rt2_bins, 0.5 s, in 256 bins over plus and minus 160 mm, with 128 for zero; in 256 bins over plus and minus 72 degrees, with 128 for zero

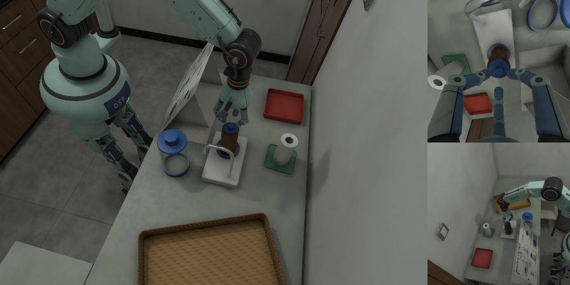R 573 -12 208, -1 0 -100, -86 51 1, 34, tips 0 -25 147, 22 13 146, -22 13 146. Base. Camera 712 -509 828, -21 52 -83, 91 41 3

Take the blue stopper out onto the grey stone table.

0 128 128 123 128 128 128 193 128 128 128 128 128 128 128 128 128 128 128 128
